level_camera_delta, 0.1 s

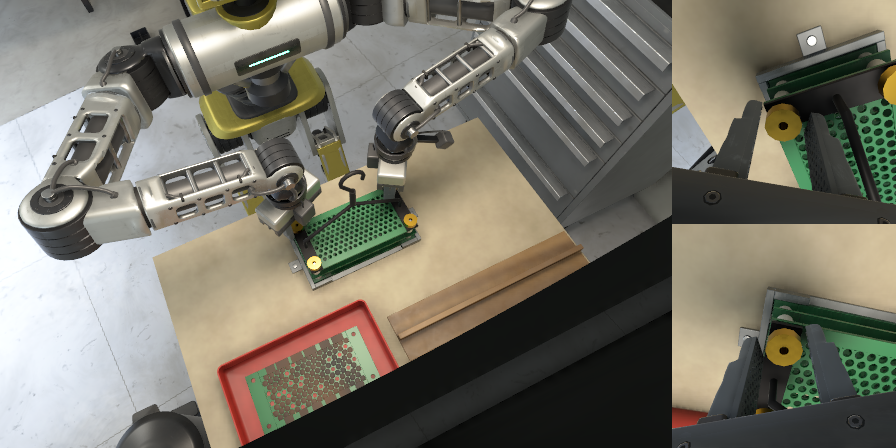R -114 768 364, -1 100 0, 64 1 77, 34. L 66 768 446, 0 100 0, -14 0 -99, 34. Base. Camera 850, -5 90 43, 100 5 0

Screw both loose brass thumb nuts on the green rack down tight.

R500500500500501500500 L500500500500501500500 B500500500
